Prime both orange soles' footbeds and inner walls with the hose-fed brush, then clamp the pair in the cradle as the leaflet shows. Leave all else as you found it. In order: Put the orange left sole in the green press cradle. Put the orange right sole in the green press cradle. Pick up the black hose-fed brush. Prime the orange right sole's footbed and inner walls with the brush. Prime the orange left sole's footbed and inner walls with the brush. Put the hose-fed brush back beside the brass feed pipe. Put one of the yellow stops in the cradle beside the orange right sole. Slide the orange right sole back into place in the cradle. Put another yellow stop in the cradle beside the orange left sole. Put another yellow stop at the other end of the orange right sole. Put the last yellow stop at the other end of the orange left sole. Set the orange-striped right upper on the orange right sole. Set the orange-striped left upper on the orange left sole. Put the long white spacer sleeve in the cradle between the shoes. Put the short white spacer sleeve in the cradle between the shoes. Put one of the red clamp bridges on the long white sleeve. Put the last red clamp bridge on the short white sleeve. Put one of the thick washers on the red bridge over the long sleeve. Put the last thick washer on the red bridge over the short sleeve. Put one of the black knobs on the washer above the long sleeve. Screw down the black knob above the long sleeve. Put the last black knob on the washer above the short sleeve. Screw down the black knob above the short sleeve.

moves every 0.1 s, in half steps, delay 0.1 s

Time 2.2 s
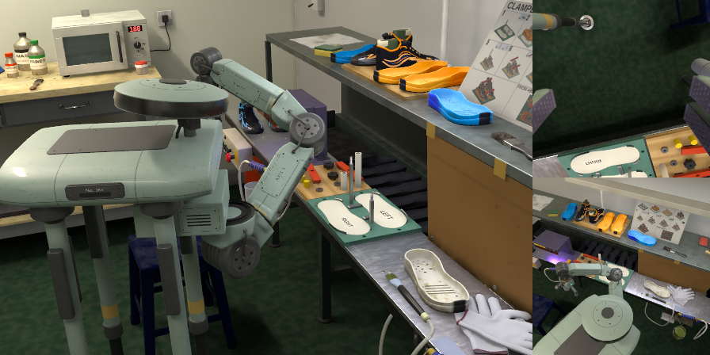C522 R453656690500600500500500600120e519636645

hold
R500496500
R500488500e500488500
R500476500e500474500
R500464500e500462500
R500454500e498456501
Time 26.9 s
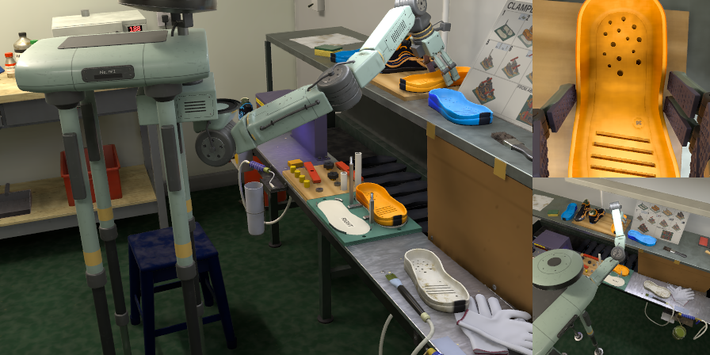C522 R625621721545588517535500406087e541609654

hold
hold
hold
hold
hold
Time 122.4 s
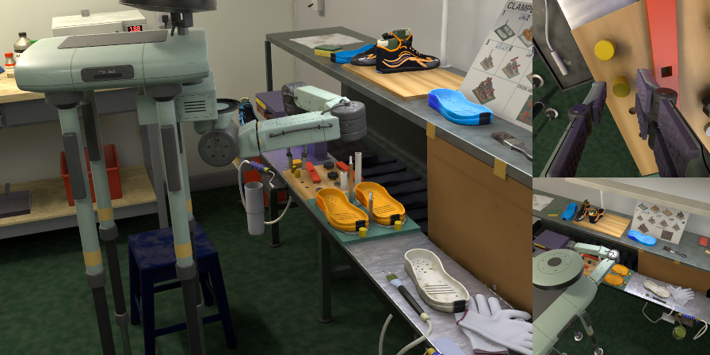C522 R516701757500600500600500492030e550638673

R500526500499498498500
R500514500
hold
hold
R502500499500500500485
hold
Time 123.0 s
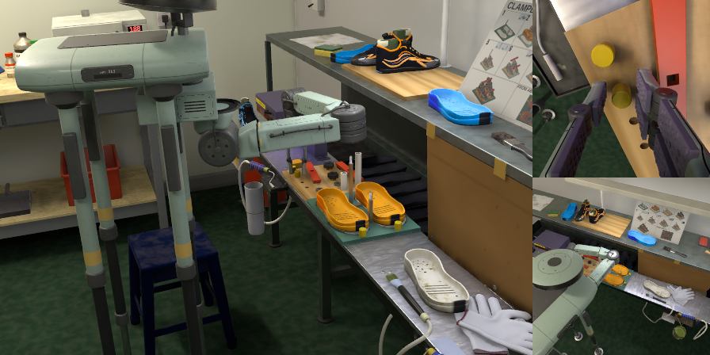C522 R516704757501600500600499493030e550639674

hold
hold
hold
hold
R500500500500500500494
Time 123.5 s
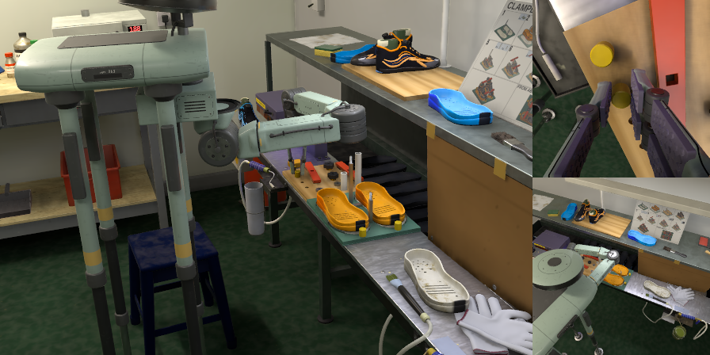C522 R516704757501600500600499493019e550640674

hold
hold
hold
R499482498
R502466493500498500500
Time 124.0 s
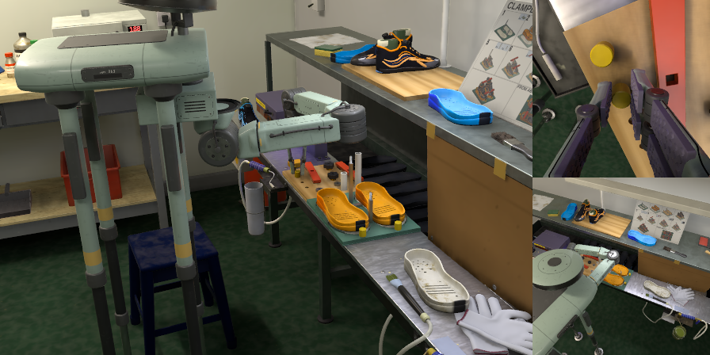C522 R516704757501600500600499493019e550640674

R510464475500490500500
R518476452498480501500e502498448
R527482430499472503500
R530484420501466502500
R533486417500464500500
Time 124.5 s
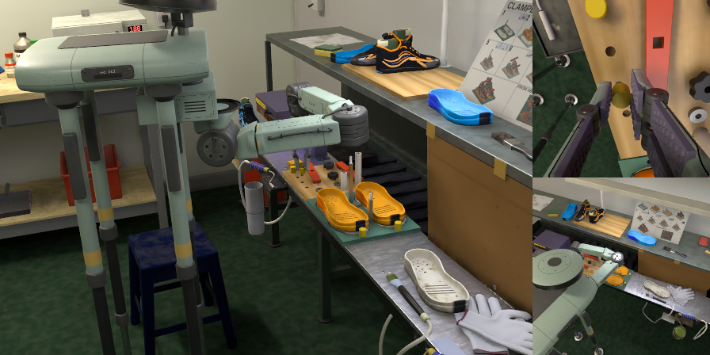C522 R521697744500600500599500512019e549638658

R532486415497462499500
R532488415498464501500
R530486416498464501500
R533486417498464501500
R532488420498466501500
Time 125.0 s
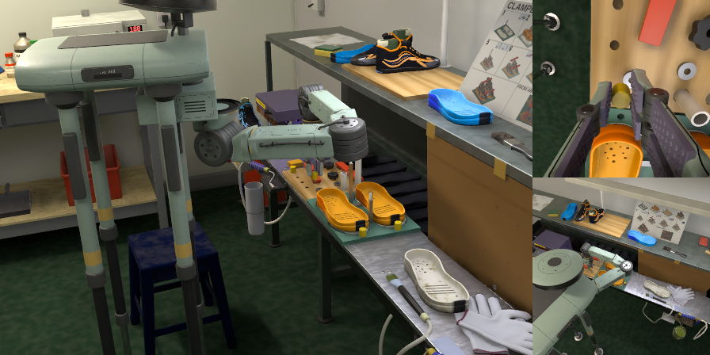C522 R529693722500600500590500544019e543638633

R526500433500472500500
R519512448500478500500e473524446
R511524472497486499500
R504530492
R500522500
